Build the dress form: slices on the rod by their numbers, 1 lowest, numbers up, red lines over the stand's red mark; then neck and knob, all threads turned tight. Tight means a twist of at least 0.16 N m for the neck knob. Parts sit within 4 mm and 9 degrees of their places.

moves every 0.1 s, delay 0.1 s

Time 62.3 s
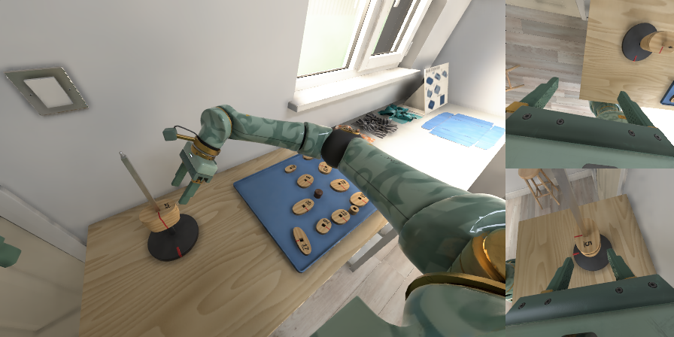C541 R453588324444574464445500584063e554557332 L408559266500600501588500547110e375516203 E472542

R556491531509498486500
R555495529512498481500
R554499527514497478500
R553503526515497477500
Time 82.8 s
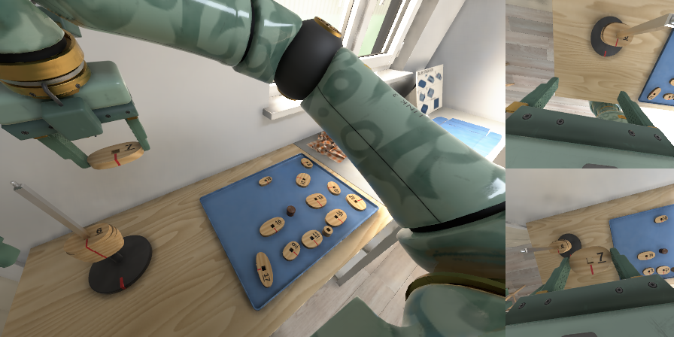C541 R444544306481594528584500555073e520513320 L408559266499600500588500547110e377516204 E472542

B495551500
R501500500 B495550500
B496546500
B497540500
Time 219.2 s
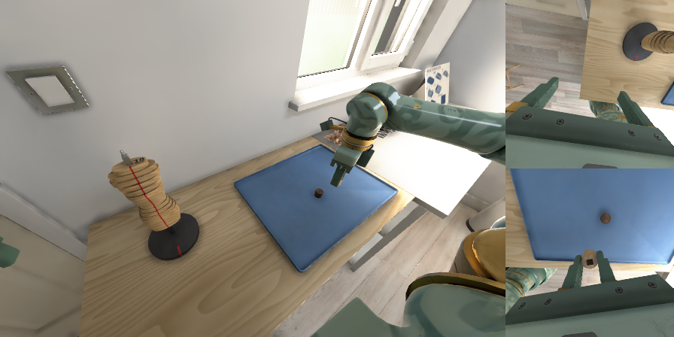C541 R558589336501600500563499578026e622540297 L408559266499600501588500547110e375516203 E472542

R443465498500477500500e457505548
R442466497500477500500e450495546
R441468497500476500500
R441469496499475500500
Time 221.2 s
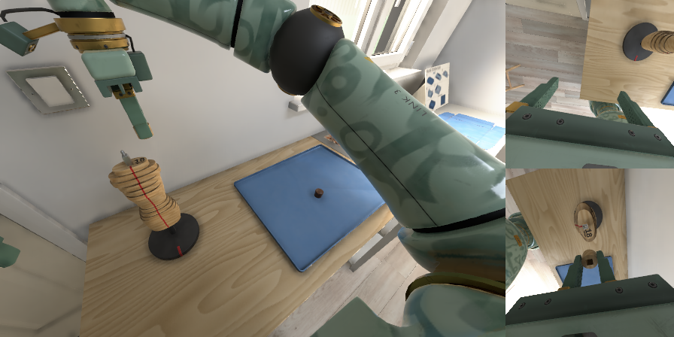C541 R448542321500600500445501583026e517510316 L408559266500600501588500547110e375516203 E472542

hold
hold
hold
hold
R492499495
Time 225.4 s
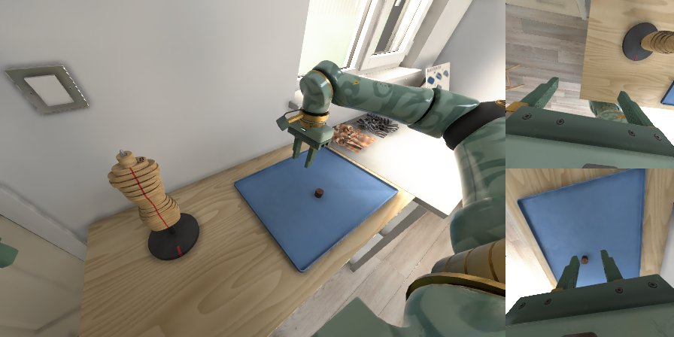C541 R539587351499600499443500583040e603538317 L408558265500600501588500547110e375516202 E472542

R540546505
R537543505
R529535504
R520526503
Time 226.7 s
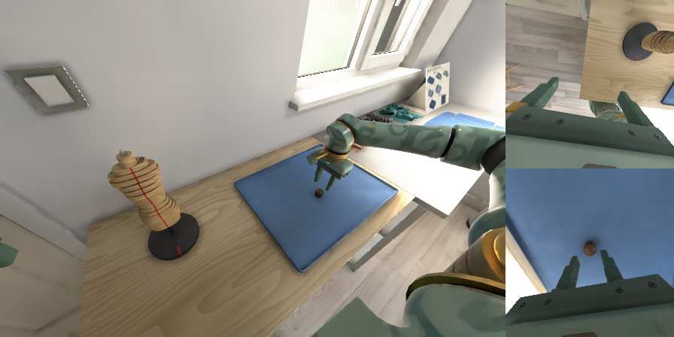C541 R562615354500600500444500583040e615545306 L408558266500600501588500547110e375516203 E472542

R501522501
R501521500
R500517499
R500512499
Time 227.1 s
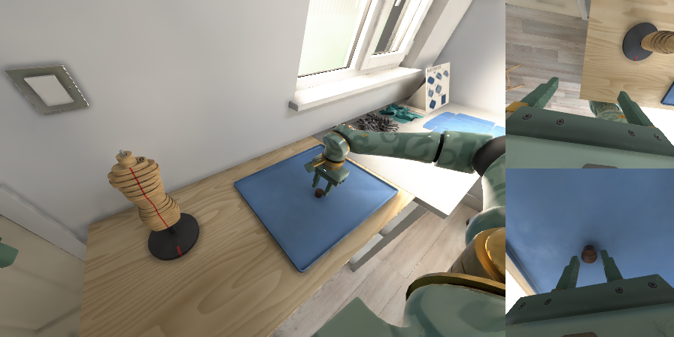C541 R562624355500600500444500583040e613546308 L408558265500600501588500547110e375516202 E472542

R500506500
hold
hold
R500499500500500500486
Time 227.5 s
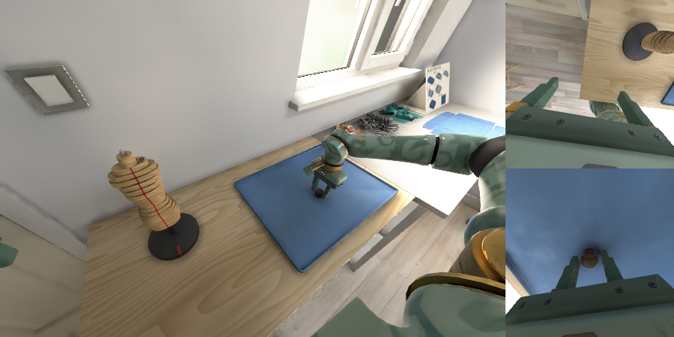C541 R562626355500600500444500583040e613547308 L408558265500600501588500547110e375516203 E472542

hold
hold
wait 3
R500488499
R499474499
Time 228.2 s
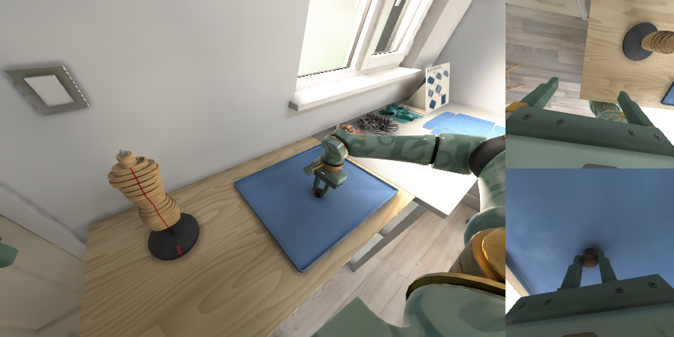C541 R562626355500600500444500583029e613547308 L408558266500600501588500547110e375516203 E472542

R491458497
R481448496
R470444494
R462446492
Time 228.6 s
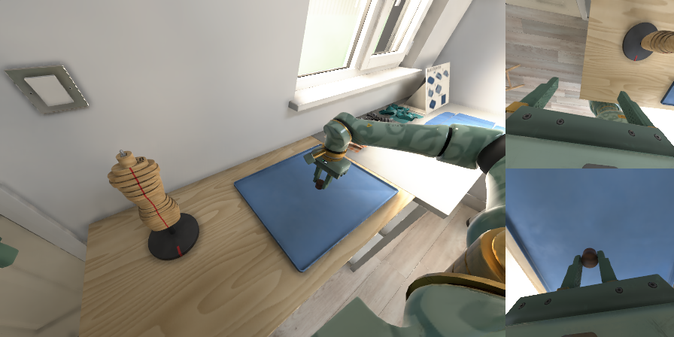C541 R559611354500600501444499583029e614544308 L408558266500600501588500547110e375516203 E472542

R455448490
R452451489
R449454488
R447456488499501501500e462482526
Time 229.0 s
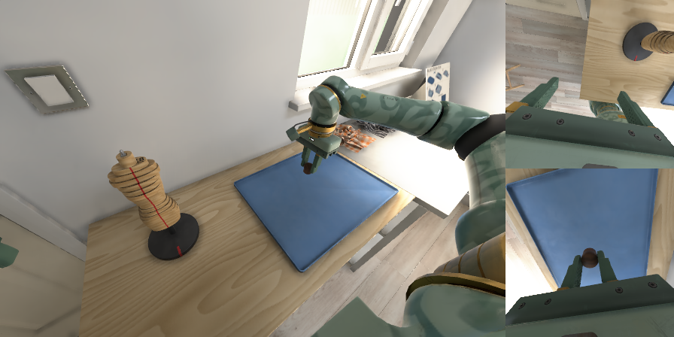C541 R541589350500600501444500583029e605541316 L408558266499600501588500547110e375516203 E472542

R446459487e458478524
R445461486e453478522
R444462486
R443463485
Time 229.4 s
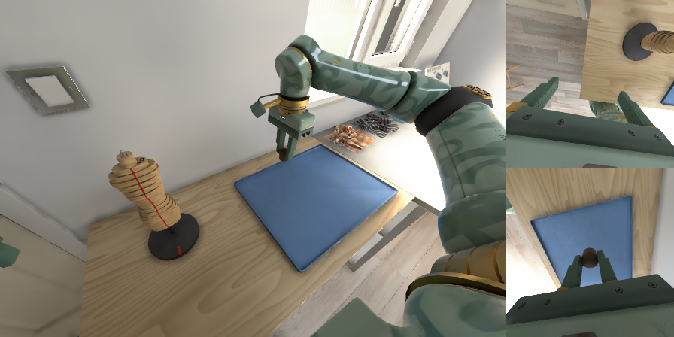C541 R519572345500600500444500583029e587533327 L408559266500600501588500547110e375516203 E472542

R443466484
R442467483
R442469483
R441470482
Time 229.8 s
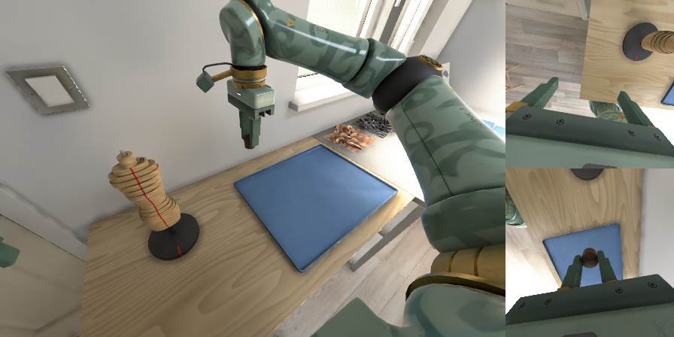C541 R495557339500600500444500583029e564522331 L408559266499600500588500547110e375516203 E472542

R441473481
R440475480e439482484
R441479478501501501500e440485479
R445483478e445487475
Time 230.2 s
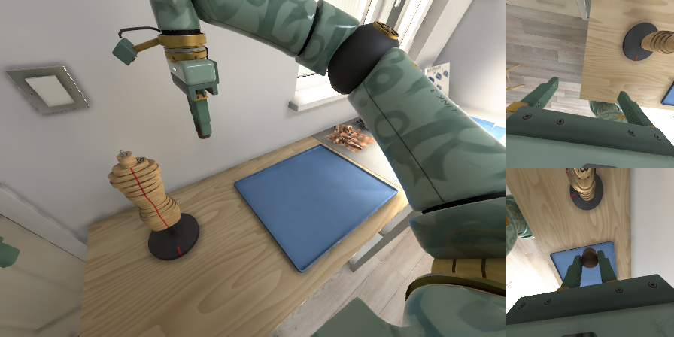C541 R470546331501600500444501583029e538513326 L408559266499600501588500547110e375516203 E472542

R455489480e456493477
R467494484
R480497490
R489499494
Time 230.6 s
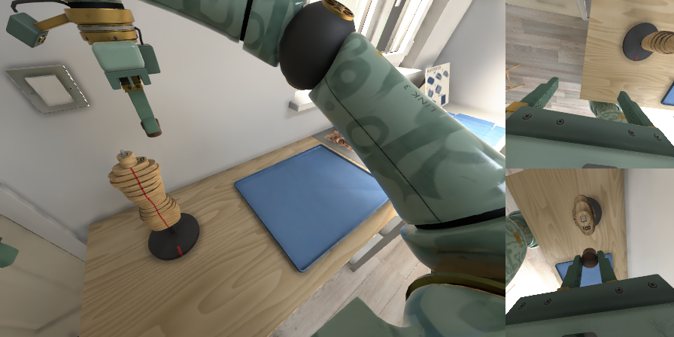C541 R451540323501600500445500584029e519509317 L408558266500600501588500547110e375516203 E472542

hold
hold
R500500500
hold
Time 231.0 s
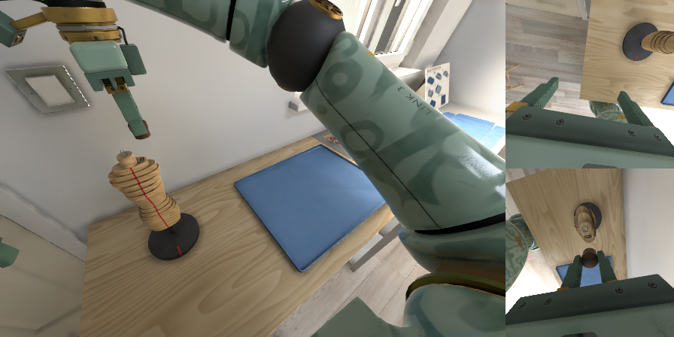C541 R448540321500600500445500584029e516508315 L408558266500600501588500547110e375516203 E472542

hold
hold
hold
R501499500
hold
R501499500
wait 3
R494500495500500500495
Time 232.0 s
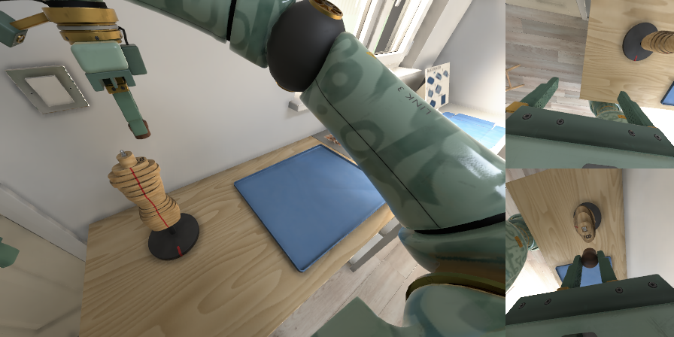C541 R448540321500600500445500584029e516509315 L408558266500600501588500547110e375516203 E472542

R486500490
R480501486
R480502486
R486506490
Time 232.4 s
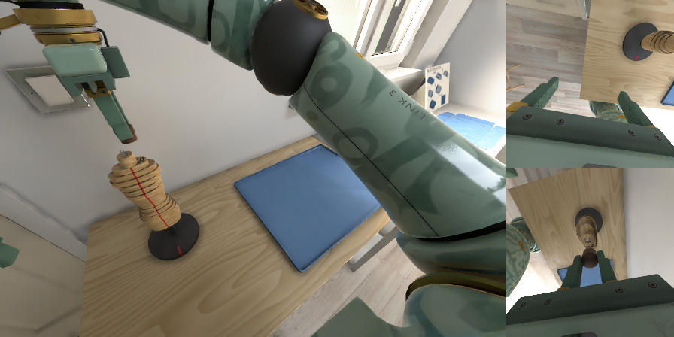C541 R441541317500600500445500584029e511508311 L408558266500600501588500547110e375516203 E472542

R493509495
R498507498
hold
hold
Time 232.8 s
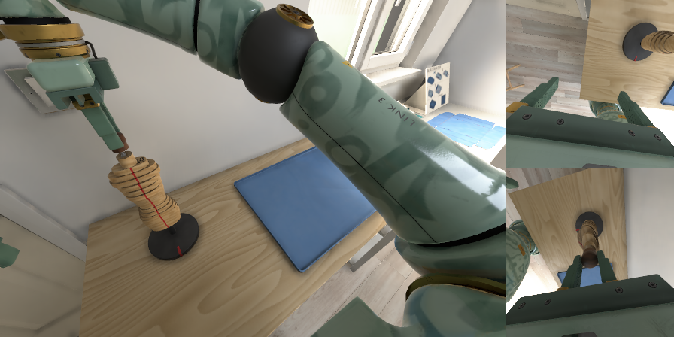C541 R438544315500600500445500584029e507510309 L408558266500600501588500547110e375516203 E472542

hold
R500500499
R500501499
R500503499
R501504499
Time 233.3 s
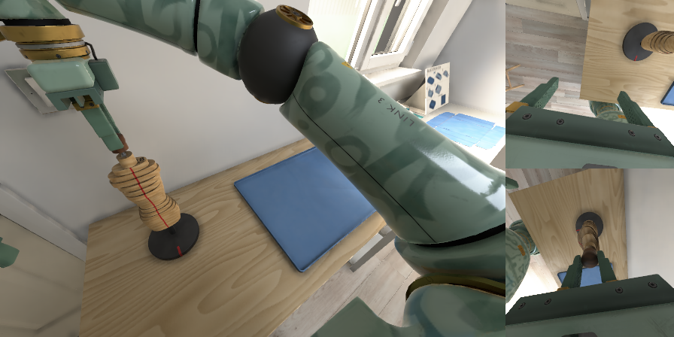C541 R438544315500600500445500584029e507510309 L408558266500600501588500547110e375516203 E472542

R501505500
R501505500
R501505500
R501499499
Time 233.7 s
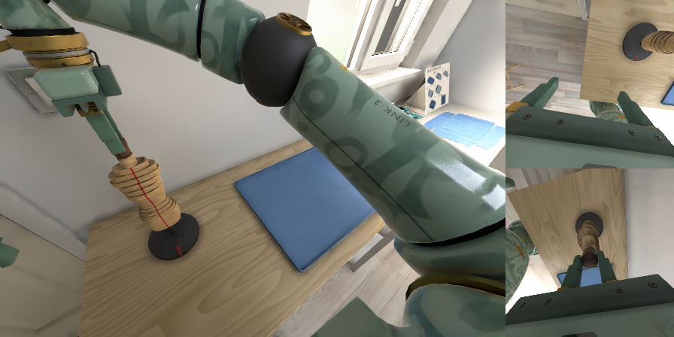C541 R438546315500600500445499584029e508512310 L408558266500600501588500547110e375516203 E472542

hold
hold
hold
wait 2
R502499500499523500500
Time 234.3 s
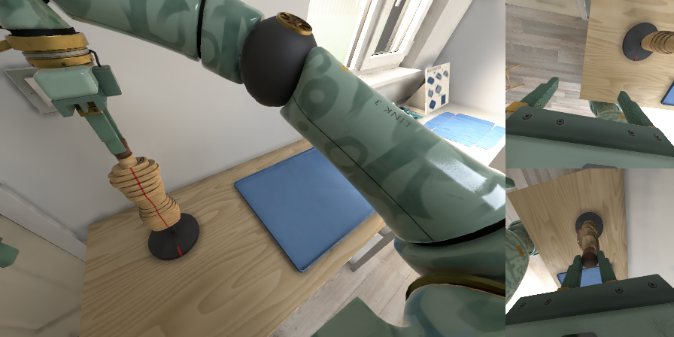C541 R438546315500600500445499584028e508512310 L408558266500600501588500547110e375516203 E472542

R502499500499546500500
R502499500499557499500
R501500500499558499500
R501500500499558500500
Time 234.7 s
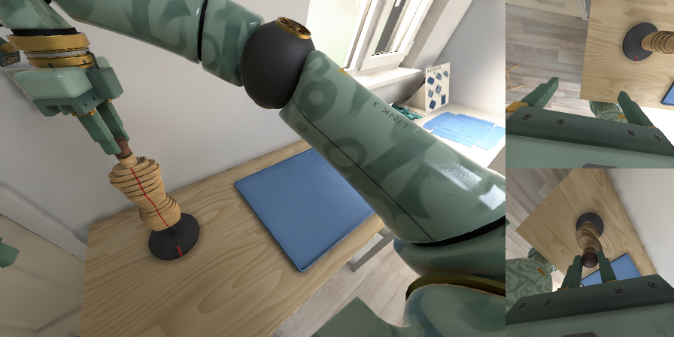C541 R438546315500600500494500600029e508513311 L408558266500600501588500547110e375516203 E472542

R501500500500557500500
R501500500500557500500
R502500500500557500500e501502502
R502500500500557500500e502497501
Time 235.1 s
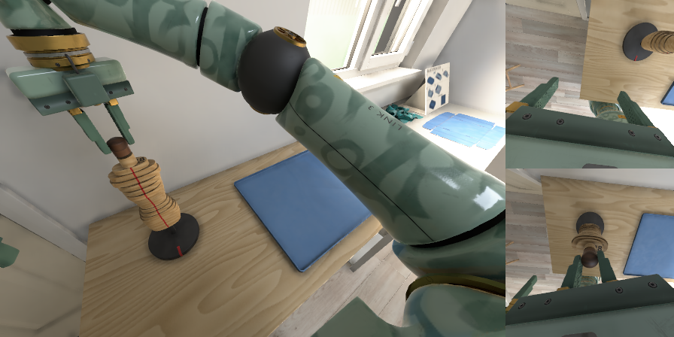C541 R438546315500600500570500571029e507515311 L408558266500600501588500547110e375516203 E472542

R502500500500558500500
R502500500500557500500
R502500500500557500500e500501501
R502500500500558500500
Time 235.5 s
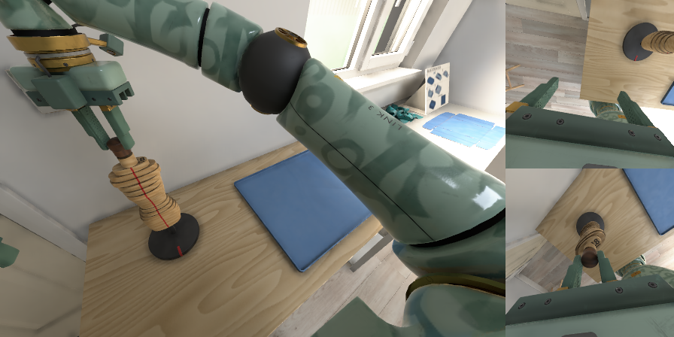C541 R438546315499600500600501497029e507515311 L408558266500600501588500547110e375516203 E472542

R502500500500558500500e501497500
R502500500500557500500
R502500500500557500500
R502500500500557499500e500500499
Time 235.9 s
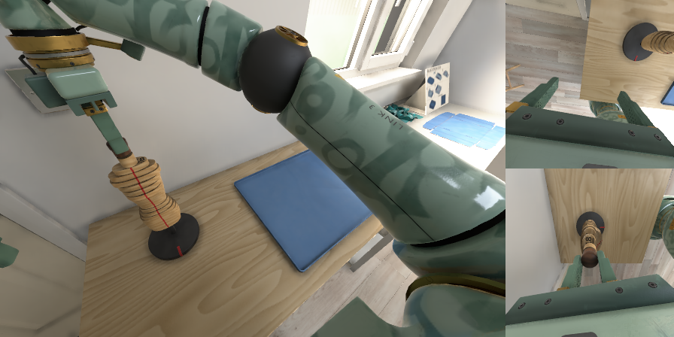C541 R438546315499600501565501424029e507515311 L408558266500600501588500547110e375516203 E472542

R502500500500557499500e501497498
R502500500500557500500
R502500500500554500510
R502500500499536500509
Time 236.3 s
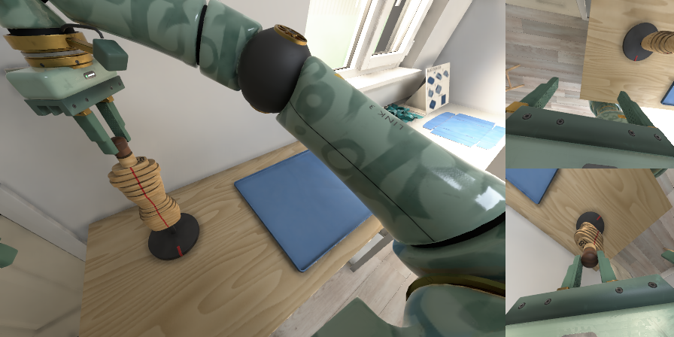C541 R438546315500600501487501401029e507514311 L408558265500600501588500547110e375516203 E472542

R502500499499516500500
R501499499500505500500
hold
hold
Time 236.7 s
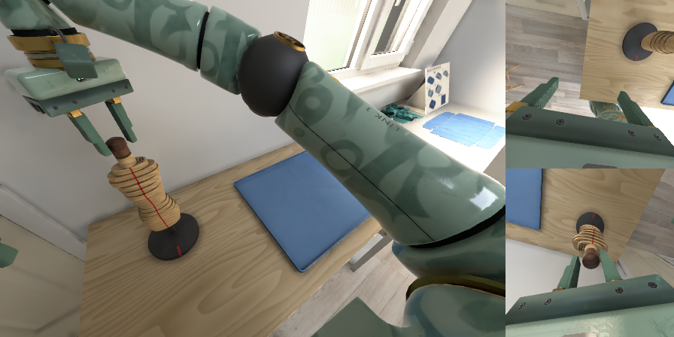C541 R439546315500600500454500411038e507516311 L408558265500600501588500547110e375516202 E472542

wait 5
R500500499
hold
hold
R500499499
hold
R500499499500496500500
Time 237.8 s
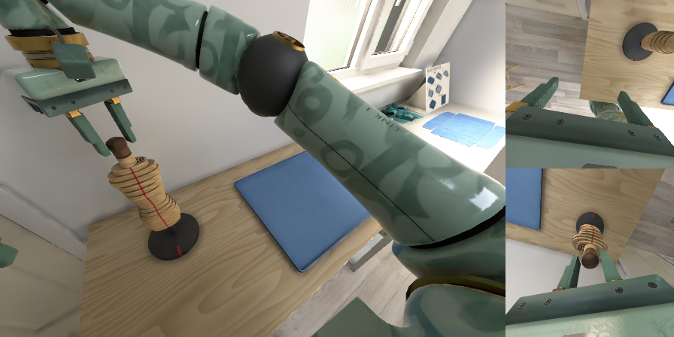C541 R438546315500600501455500411038e507516311 L408558265500600501588500547110e375516202 E472542

R501500500500476500500
R501499500500455500500
R500499500500444500500
R500499500500441500500
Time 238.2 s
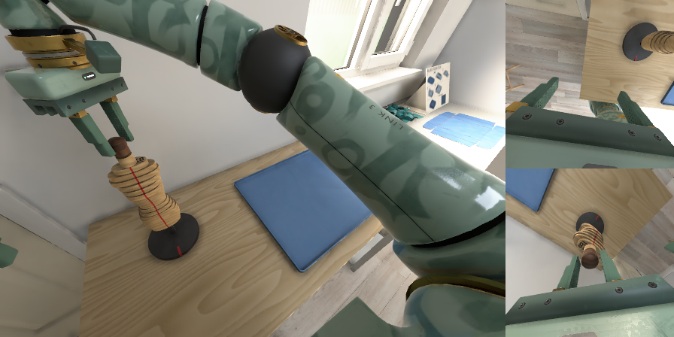C541 R439546315500600500496500400038e507514311 L408558265500600501588500547110e375516202 E472542

R500499500501441500500
R501499500500441500500
R501499500500441500500
R501499500500442500500
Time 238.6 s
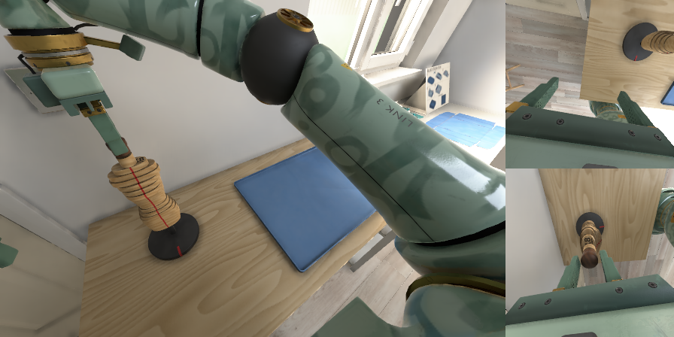C541 R439546315500600500573500432038e508511310 L408558265500600501588500547110e375516203 E472542

R501499499500442501500
R501499499500441501500
R500499499500441500500
R500499499501441500500
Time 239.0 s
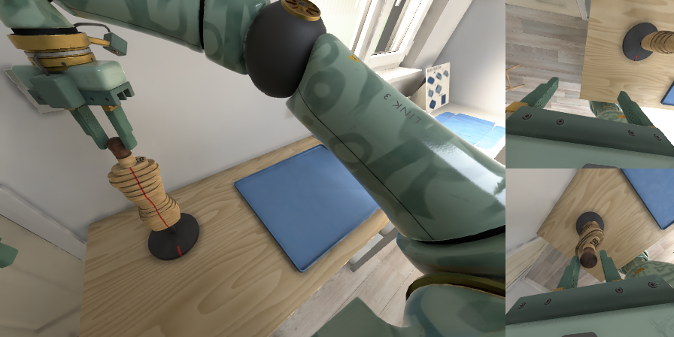C541 R439546315499600500599501510038e509509310 L408558265500600501588500547110e375516202 E472542

R500499499501442500500
R501499500500441500500e500500500
R501499500500441500500
R500500500500441500500
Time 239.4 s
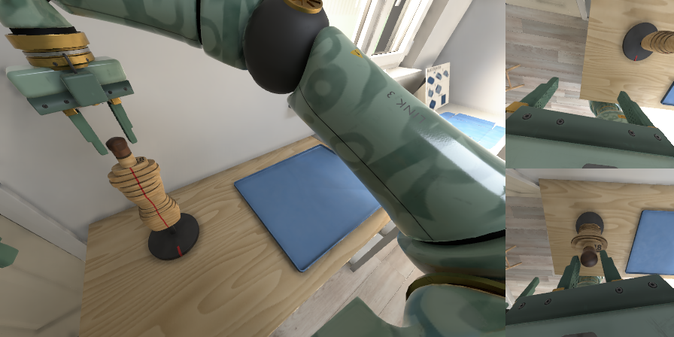C541 R439546315500600499557500582038e509507309 L408558266500600501588500547110e375516203 E472542

R500500500500442500500
R500499499500442500500
R501499499500441500500
R501499499500441500500
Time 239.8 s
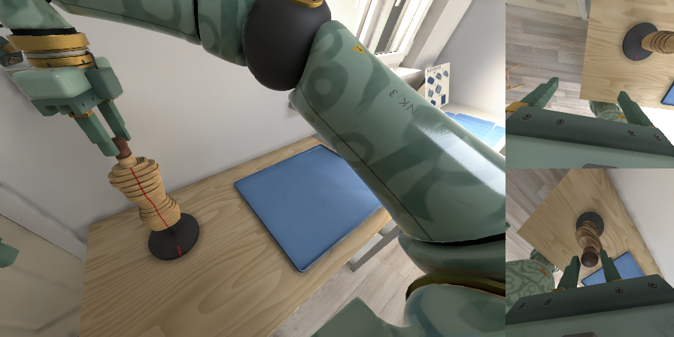C541 R439546315500600499477501597038e509506308 L408558266500600501588500547110e375516203 E472542

R500499500500441500500
R500499500500442500500
R500499500500442500500
R501500499500441500500
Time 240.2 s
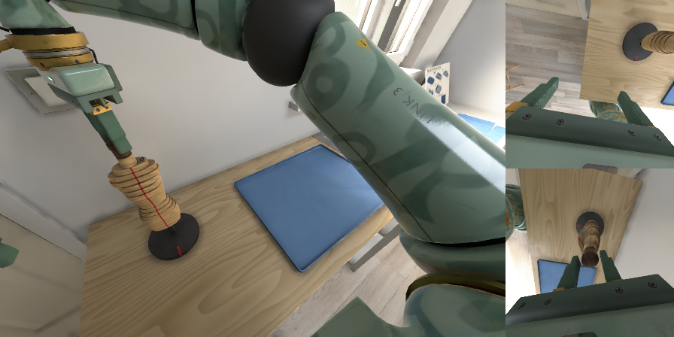C541 R439546315501600500411501546038e509504307 L408558266500600501588500547110e375516203 E472542

R501500499500441500500
R501499500500445500488
R500499500500463500500
R500499499500487500500
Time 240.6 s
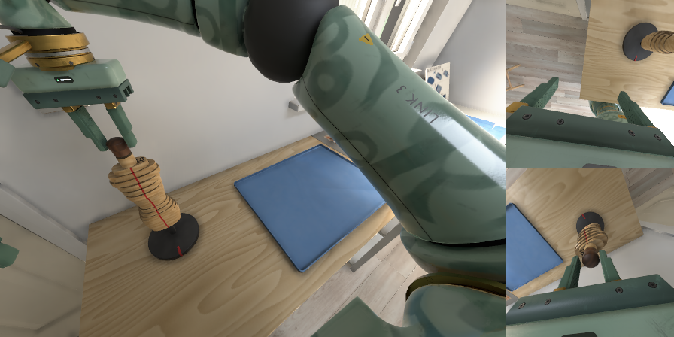C541 R439546315500600500405500468029e509503306 L408558266500600501588500547110e375516203 E472542

R502499499500519500500
R502499499500545500500
R502499499500558500496e499505504
R502499499500560500500
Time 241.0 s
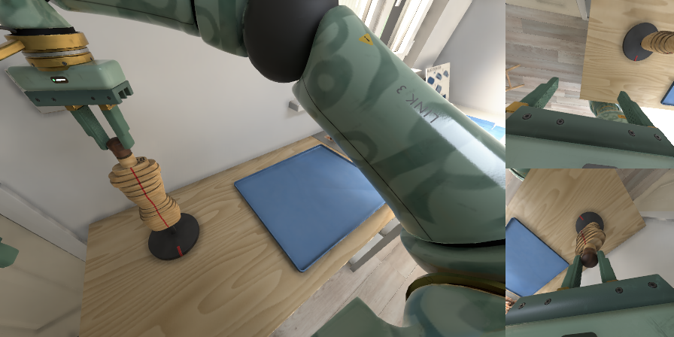C541 R439546315500600500400500502029e509503306 L408558266500600501588500547110e375516203 E472542

R502499499499560500500
R502500499499560500500
R502500499500560500500
R501500499500559500500
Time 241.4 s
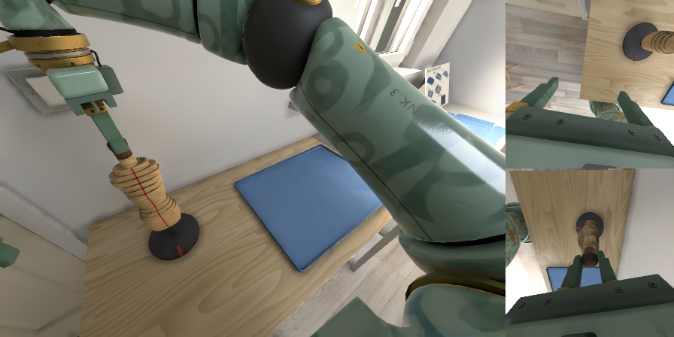C541 R438546315500600500436500577029e509506308 L408559266500600501588500547110e375516203 E472542

R501500499500559500500
R502500499500560500500
R502500499499560500500
R502500499499560500500
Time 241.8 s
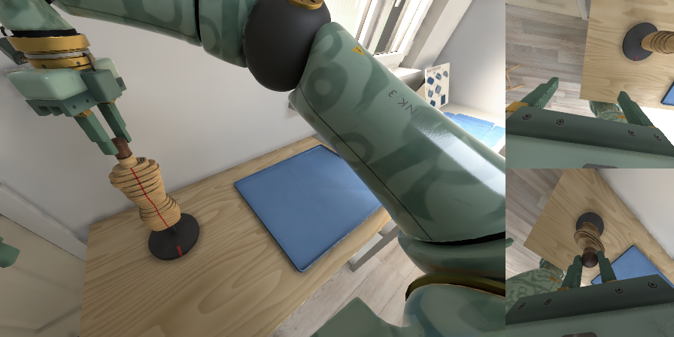C541 R438546315500600500516500599029e509506308 L408559266500600501588500547110e375516203 E472542

R501500499500559500500
R501500500500559500500
R501500500499559500500e499506503
R502500500499559500500
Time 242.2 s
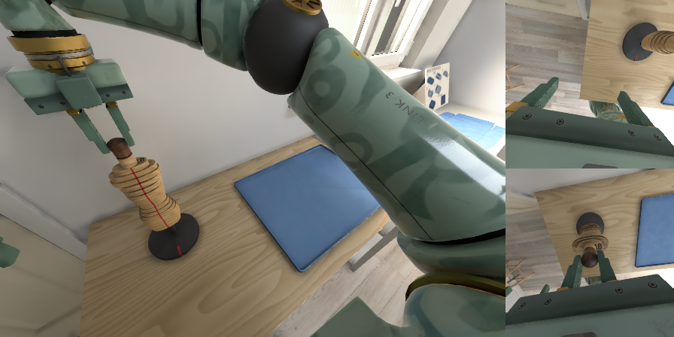C541 R438546315499600500585501553029e509507309 L408559266500600501588500547110e375516203 E472542

R502500500500559500500
R502500500500559500500
R502500500500559500500
R502500500500559500500e498508503
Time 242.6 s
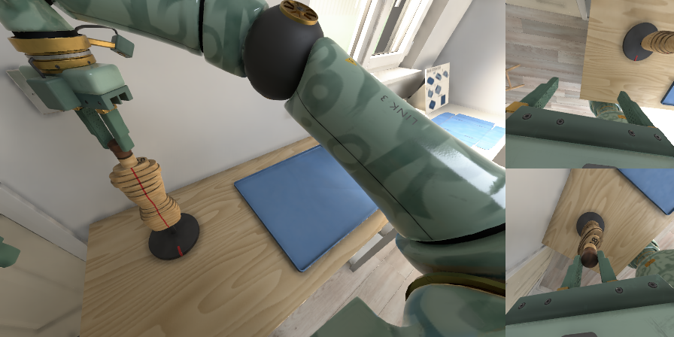C541 R438547315499600500595501470029e509510310 L408559266500600501588500547110e375516203 E472542

R502500500500559500500
R502500500499559500500
R502500500499559500500
R502500500500559499500
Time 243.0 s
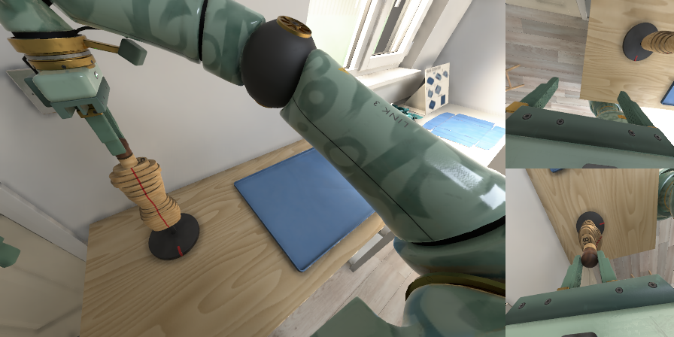C541 R438547315499600501540501408029e508512311 L408559266500600501588500547110e375516203 E472542

R502500500500559499500
R502500499499555500510
R502500499499537500508
R502500500500517500500
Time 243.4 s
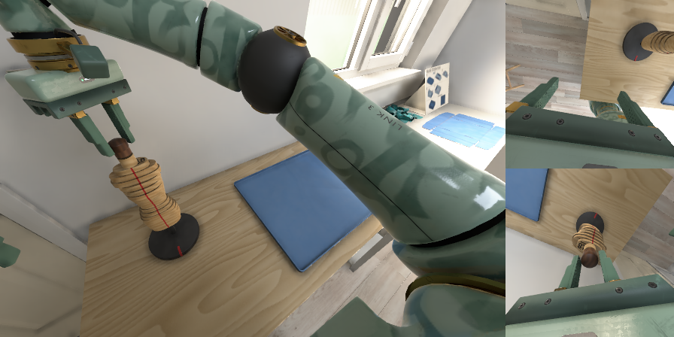C541 R438547315500600500462500408038e507514311 L408559266500600501588500547110e375516203 E472542

hold
hold
hold
hold
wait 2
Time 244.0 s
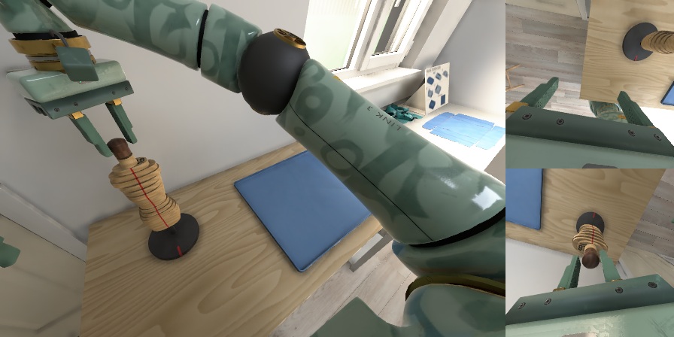C541 R439547315500600501455501411037e507515311 L408559266500600501588500547110e375516203 E472542

R500500499500477500500
R500500499500453500500
R501499499500442500500
R501498500500441500500e502497500
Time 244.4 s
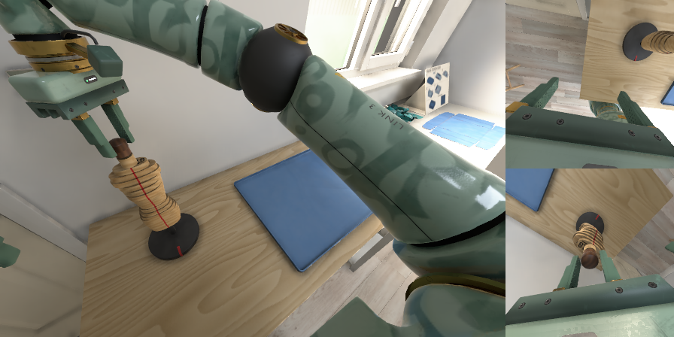C541 R438547315500600501496501400037e507514311 L408559266500600501588500547110e375516203 E472542

R501499500500441500500
R500500500500442500500
R500499499501441500500
R500498499501441500500
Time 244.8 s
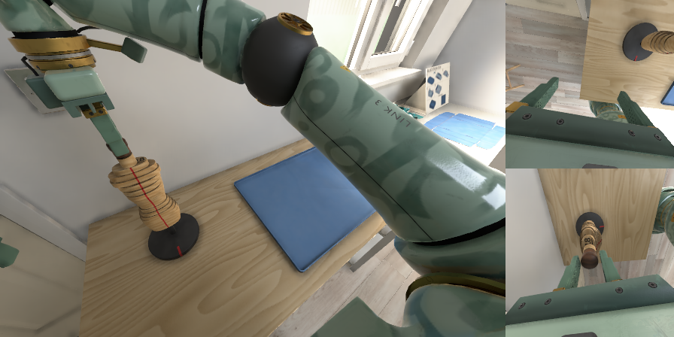C541 R439547315500600500573500431037e508512311 L408558266500600501588500547110e375516202 E472542

R501499500500441500500
R500499500500442500500
R500499500500442500500
R500499499500441500500
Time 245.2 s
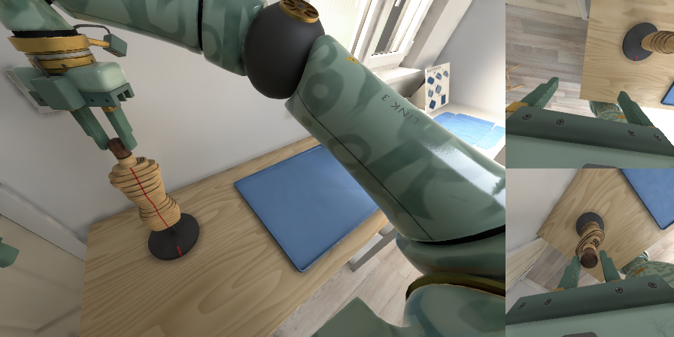C541 R438546315500600500600500510037e509509310 L408558266500600501588500547110e375516203 E472542

R501499499500441500500
R501499499500441501500
R501500500500442501500
R500499500500441500500
